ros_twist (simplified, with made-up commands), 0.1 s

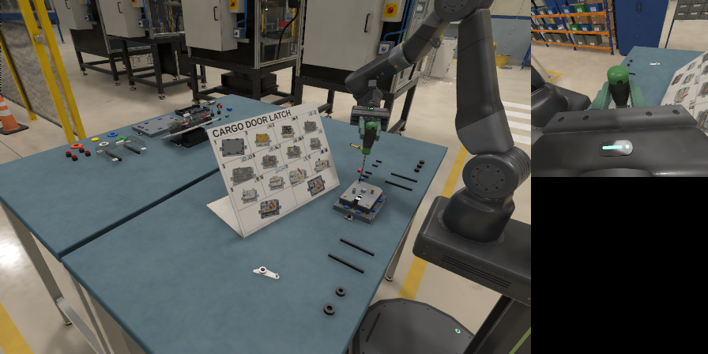R 383 41 211, -40 87 -27, 91 42 1, 33. Base. Camera 141 887 553, 51 -69 -52, -80 -60 2

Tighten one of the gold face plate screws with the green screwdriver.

twist: {linear: {x: 0.007, y: 0.003, z: 0.023}, angular: {x: 0.00, y: 0.00, z: 0.00}}
gripper: {position: 0.000}
cmd_vel: {linear: {x: 0.000, y: 0.000}, angular: {z: 0.00}}
